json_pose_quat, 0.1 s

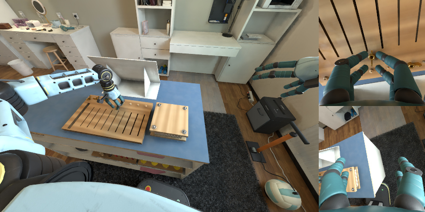R 554 -283 1092, 51 27 -82, -7 -93 -35, 112, tips 19 -66 131, 19 66 131, -19 66 131, -19 -66 131. L 460 397 838, 0 0 -100, 10 100 0, 16, tips 18 16 131, 19 -16 131, -19 -16 131, -19 16 131. Base. Head 17 50. Camera 127 23 1334, 62 19 -76, 29 -96 0
{"right": {"position": [0.554, -0.283, 1.092], "rotation": [0.165, -0.950, 0.079, -0.255], "gripper": 0.112, "thumb": [0.019, -0.066, 0.131], "index": [0.019, 0.066, 0.131], "middle": [-0.019, 0.066, 0.131], "ring": [-0.019, -0.066, 0.131]}, "left": {"position": [0.460, 0.397, 0.838], "rotation": [0.002, -0.049, -0.999, -0.001], "gripper": 0.016, "thumb": [0.018, 0.016, 0.131], "index": [0.019, -0.016, 0.131], "middle": [-0.019, -0.016, 0.131], "ring": [-0.019, 0.016, 0.131]}, "base": [0.000, 0.000, 0.000], "head": [0.295, 0.866]}

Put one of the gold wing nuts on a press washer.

{"right": {"rotation": [0.165, -0.949, 0.079, -0.255], "thumb": [0.019, -0.065, 0.131], "middle": [-0.019, 0.065, 0.131], "ring": [-0.019, -0.065, 0.131]}, "left": {"position": [0.460, 0.398, 0.823], "rotation": [0.004, -0.049, -0.999, 0.000], "gripper": 0.013, "thumb": [0.018, 0.013, 0.131], "index": [0.019, -0.013, 0.131], "middle": [-0.019, -0.014, 0.131], "ring": [-0.019, 0.014, 0.131]}}
